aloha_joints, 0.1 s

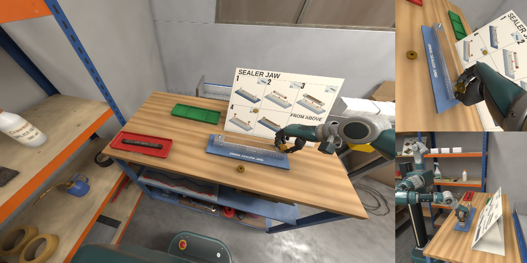R joints 115 76 -123 111 103 -44 -17, 496 -256 82, 0 0 -100, 71 71 0, 21, tips 14 30 124, 21 65 125, 3 66 125, -13 60 122, -28 61 109. Torso joints 600. Base. Camera 129 12 520, 65 14 -75, 21 -98 0
[2.004, 1.325, -2.139, 1.929, 1.797, -0.772, -0.304, 0.22, 0.014, 0.030, 0.124, 0.021, 0.065, 0.125, 0.003, 0.066, 0.125, -0.013, 0.060, 0.122, -0.028, 0.061, 0.109, 0.600, 0.000, 0.000, 0.000]

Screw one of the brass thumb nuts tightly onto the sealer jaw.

[1.977, 1.353, -2.098, 2.055, 1.388, -0.793, 0.326, 0.07, 0.018, 0.050, 0.117, 0.020, 0.053, 0.121, 0.004, 0.058, 0.122, -0.013, 0.060, 0.122, -0.028, 0.061, 0.110, 0.600, 0.000, 0.000, 0.000]
